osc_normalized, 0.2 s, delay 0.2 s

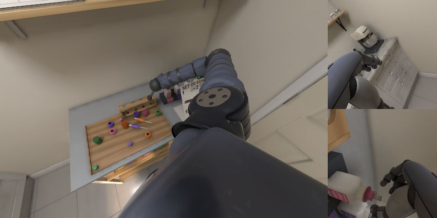R 430 -562 151, -31 -71 -63, 93 -37 -5, 25, tips 15 19 125, 15 75 126, 6 44 74, -9 40 66, -21 39 59. L 429 419 386, 32 11 -94, -88 -32 -34, 96, tips 15 12 123, 21 -106 124, 4 -106 125, -13 -107 122, -28 -104 102. Base. Head -54 55. Camera 93 -58 703, 34 -46 -82, -81 -59 0

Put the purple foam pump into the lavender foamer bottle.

[0.018, 0.148, 0.063, 0.082, -0.020, 0.221, 0.48, 0.000, 0.000, 0.000, 0.000, 0.000, 0.000, 0.000, 0.000, 0.000, 0.000, 0.000, 0.000, 0.000, 0.000, 0.000, 0.000, 0.000, 0.000, 0.000, 0.000, 0.000, -1.00, 0.000, 0.000, 0.000, 0.000, 0.000, 0.000, 0.000, 0.000, 0.000, 0.000, 0.000, 0.000, 0.000, 0.000, 0.000, 0.000, 0.000, 0.000, 0.000, 0.000]
